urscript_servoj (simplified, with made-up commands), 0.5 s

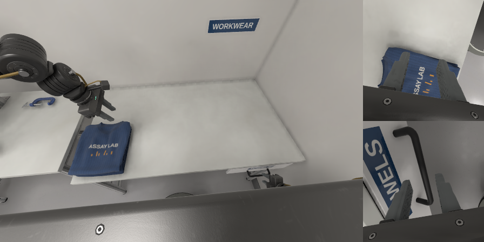R joints 12 59 -107 70 38 -13 0, 257 -539 690, 57 1 -82, -82 -1 -57, 35. L joints 112 48 -117 119 -57 5 70, 494 261 1131, 14 -26 -96, -99 -1 -14, 41. Torso joints 889. Base. Head -5 55. Camera 122 -6 1574, 57 -5 -82, -9 -100 0
right: servoj([0.2063, 1.0258, -1.8629, 1.2224, 0.6695, -0.2266, 0.0016])
right: rq_move(174)
left: servoj([1.9501, 0.8458, -2.0367, 2.0762, -0.9996, 0.0935, 1.2190])
left: rq_move(160)
set_torso([0.889])
set_base([0.000, 0.000, 0.0000])
set_head([-0.0864, 0.9610])

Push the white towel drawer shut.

right: servoj([0.2486, 1.1868, -1.9425, 1.5109, 0.6926, -0.3089, -0.1375])
right: rq_move(131)
left: servoj([1.9502, 0.8464, -2.0366, 2.0779, -0.9996, 0.0926, 1.2197])
set_base([0.000, 0.000, 0.0007])
set_head([-0.0836, 0.9601])
